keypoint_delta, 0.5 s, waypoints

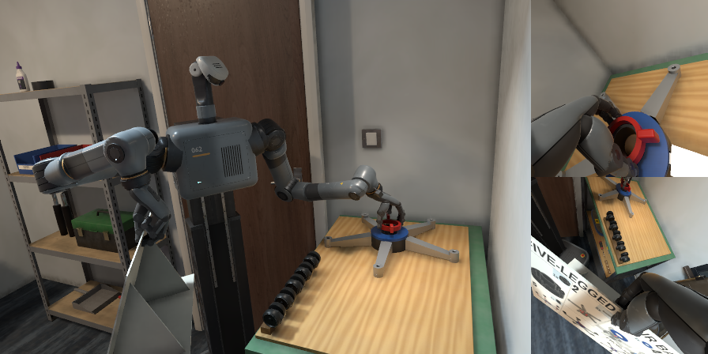R -330 360 828, -49 87 -8, 85 50 15, 0, tips 17 40 123, 24 53 124, 6 53 124, -14 43 56. L 416 622 1350, -4 100 -4, -94 -5 -33, 74, tips 16 -1 124, 28 -91 125, 6 -92 124, -13 -42 57. Base. Camera 1545, -3 28 96, 99 10 0

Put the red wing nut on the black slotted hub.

R500499500499500501499501500t507539477i498473484m500485491r500500500 L493509498524504509497495499t502474499i499512500m500514498r500501500 B500500500
